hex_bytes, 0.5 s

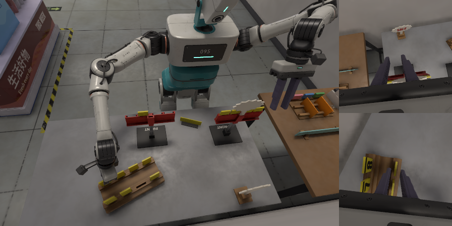R -236 808 186, -22 97 -13, -49 1 87, 28. L 443 501 385, 6 91 -42, -99 0 -14, 35. Base. Camera 1676, 5 83 56, 100 -6 0

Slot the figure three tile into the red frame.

8147FE971800800800C81800800800800800800BAF800800800
